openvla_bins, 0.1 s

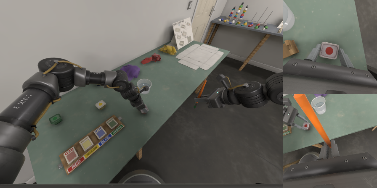R 302 27 571, -43 12 90, 77 -48 43, 10. L 18 88 717, 40 50 77, 34 70 -63, 59. Base. Head 0 48. Camera 642, 0 -67 -74

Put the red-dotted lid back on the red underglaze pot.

128 128 128 128 128 128 0 128 130 130 128 128 128 115 128 128 128 128 128
